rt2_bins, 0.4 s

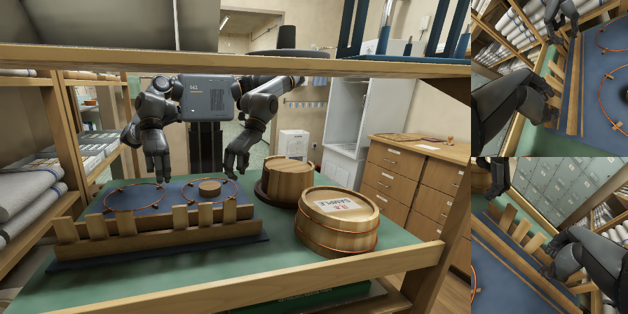R 640 -183 975, 3 0 -100, 99 16 3, 28, tips 17 24 124, 26 69 124, 6 69 125, -13 40 66. L 656 35 974, -2 1 -100, -59 81 2, 28, tips 17 -24 124, 26 -69 125, 6 -69 125, -13 -40 67. Base. Camera 1246 -103 1227, -93 21 -32, 21 98 1

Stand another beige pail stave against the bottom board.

0 159 54 127 128 126 115 179 128 128 128 128 128 128 128 128 128 128 128 128 159 86 127 124 125 217 179 128 128 128 128 128 128 128 128 128 128 128 128 128 128 128
